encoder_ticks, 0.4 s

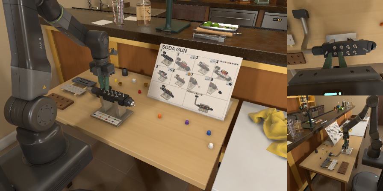R joints -10 22 110 0 48 11, 413 -3 925, 0 0 -100, -1 -100 0, 19. Torso joints 428. Base. Camera -220 -609 1416, 72 44 -54, 51 -86 -2
1932,2295,3303,2047,2596,2168,19,428,0,0,2048

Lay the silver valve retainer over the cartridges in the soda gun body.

1897,2276,3283,2049,2633,2111,59,428,0,0,2048
